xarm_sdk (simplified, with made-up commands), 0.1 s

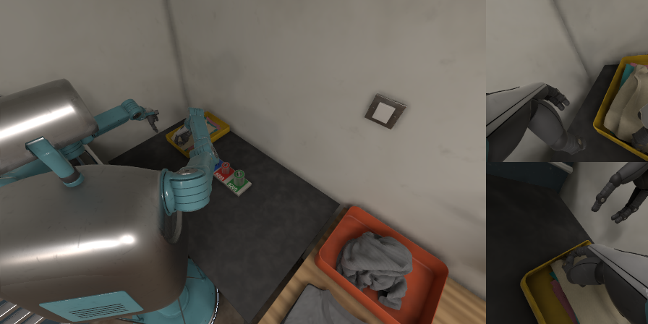R 615 -164 27, -12 -13 -98, 51 84 -17, 0, tips 32 78 94, 29 110 121, 5 40 64. L 687 -17 128, 6 -19 -98, -99 -14 -3, 70, tips 15 -5 124, 22 -89 125, 4 -89 125. Base. Camera -279 -326 903, 64 -10 -76, -15 -99 1
right.set_servo_cartesian([614.8, -163.8, 27.4, -170.1, -2.2, 148.4])
right.set_gripper_position(0)
right.move_thumb(32.4, 77.8, 94.3)
right.move_index(28.7, 110.1, 121.4)
right.move_middle(5.1, 40.4, 64.1)
left.set_servo_cartesian([686.9, -17.0, 127.5, -178.0, -11.0, -82.5])
left.set_gripper_position(618)
left.move_thumb(14.8, -4.7, 124.1)
left.move_index(21.6, -89.5, 125.1)
left.move_middle(4.1, -89.5, 125.2)
base.move(0.0, 0.0, 0.0)

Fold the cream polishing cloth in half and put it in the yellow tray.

right.set_servo_cartesian([611.5, -166.1, 24.4, -169.8, -1.8, 148.9])
right.move_thumb(32.3, 77.7, 94.3)
right.move_index(28.5, 110.2, 120.9)
right.move_middle(5.1, 40.4, 64.0)
left.set_gripper_position(623)
left.move_thumb(14.9, -4.3, 124.1)
left.move_index(21.5, -89.7, 125.1)
left.move_middle(4.1, -89.7, 125.3)
base.move(-0.1, -0.1, 0.0)
